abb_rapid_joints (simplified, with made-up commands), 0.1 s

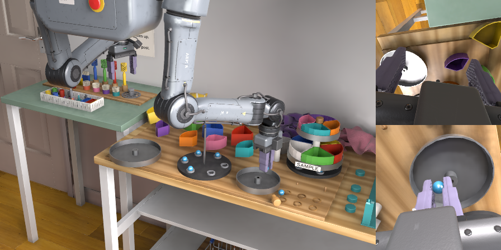R joints -11 -6 27 95 0 -82 78, 314 -393 73, 0 0 -100, -96 27 0, 16. L joints 4 0 3 108 -1 -112 69, 439 266 257, -1 0 -100, 95 -32 0, 94. Torso joints 756. Base. Camera -1008 -799 830, 81 43 -41, 47 -88 1
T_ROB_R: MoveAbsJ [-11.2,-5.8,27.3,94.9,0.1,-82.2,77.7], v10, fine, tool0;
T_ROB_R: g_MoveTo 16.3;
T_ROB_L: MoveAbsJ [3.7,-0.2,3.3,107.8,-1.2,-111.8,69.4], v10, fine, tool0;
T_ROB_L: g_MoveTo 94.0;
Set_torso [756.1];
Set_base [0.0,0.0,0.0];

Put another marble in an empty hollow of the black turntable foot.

T_ROB_R: MoveAbsJ [-14.1,-5.4,18.1,96.9,4.6,-81.8,82.0], v400, fine, tool0;
T_ROB_R: g_MoveTo 0.3;
Set_base [-0.1,0.1,0.0];
